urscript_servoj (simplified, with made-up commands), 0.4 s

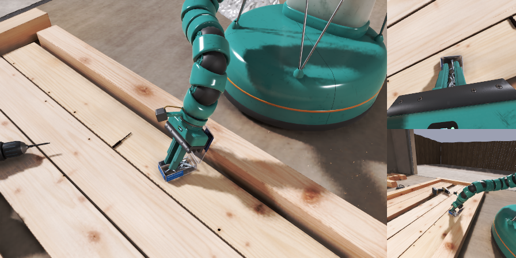R joints -57 1 27 23 26 -28 -109, 606 -4 74, 48 -10 -87, -22 -98 0, 13. Torso joints 73. Camera 975 429 749, -52 -49 -70, -69 73 -1
servoj([-0.9950, 0.0259, 0.4677, 0.3958, 0.4551, -0.4927, -1.9097])
rq_move(224)
set_torso([0.073])

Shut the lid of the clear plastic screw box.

servoj([-0.8115, 0.0220, 0.4989, 0.5076, 0.5657, -0.5771, -1.9075])
rq_move(234)
